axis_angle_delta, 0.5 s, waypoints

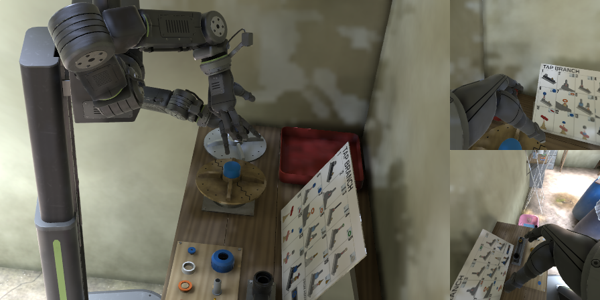R 339 -315 502, 62 12 -77, -32 -86 -39, 81, tips 13 -11 103, 20 89 104, 5 90 105, -8 34 56, -18 32 50. L 399 -10 211, 43 -69 -58, -90 -34 -26, 61, tips 13 11 103, 13 -89 104, 5 -37 62, -8 -34 56, -17 -32 50. Base. Camera 93 -1470 1279, 14 79 -59, 99 -13 6

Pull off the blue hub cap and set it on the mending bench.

right position: 0.0 0.0 0.0; rotation: -0.79 -0.57 -0.23 0.1; thumb: 0.0 0.0 0.0; index: 0.0 0.0 0.0; middle: 0.0 0.0 0.0; ring: 0.0 0.0 0.0; little: 0.1 0.0 0.0
left position: -3.8 4.6 -3.6; rotation: -0.12 0.76 0.64 20.4; thumb: 0.0 0.0 0.0; index: 0.1 0.0 0.0; middle: 0.0 0.0 0.0; ring: 0.0 0.1 0.0; little: 0.0 0.0 0.0
base: 0.0 0.0 0.0
